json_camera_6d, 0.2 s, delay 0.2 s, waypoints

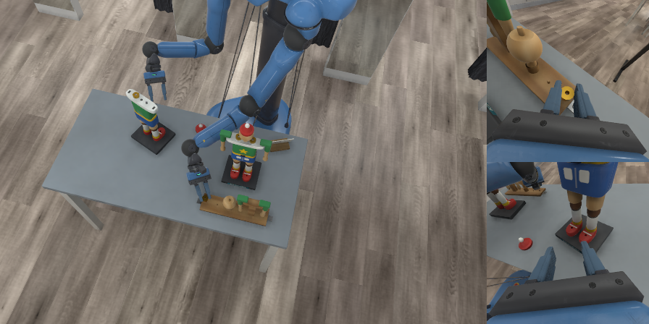R -398 -298 1818, 13 98 14, -98 15 -13, 50. L -167 152 1683, 26 95 17, -93 29 -20, 26. Base. Camera 1637, 5 -45 -89
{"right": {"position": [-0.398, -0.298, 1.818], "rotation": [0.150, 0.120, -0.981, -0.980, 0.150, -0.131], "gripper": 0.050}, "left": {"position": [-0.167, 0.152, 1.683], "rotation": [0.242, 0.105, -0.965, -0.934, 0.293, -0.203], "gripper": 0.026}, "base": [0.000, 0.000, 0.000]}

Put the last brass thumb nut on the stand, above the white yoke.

{"right": {"position": [-0.398, -0.298, 1.818], "rotation": [0.150, 0.120, -0.981, -0.980, 0.150, -0.131], "gripper": 0.050}, "left": {"position": [-0.200, 0.107, 1.690], "rotation": [0.233, 0.107, -0.966, -0.940, 0.280, -0.196], "gripper": 0.000}, "base": [0.000, -0.001, 0.000]}
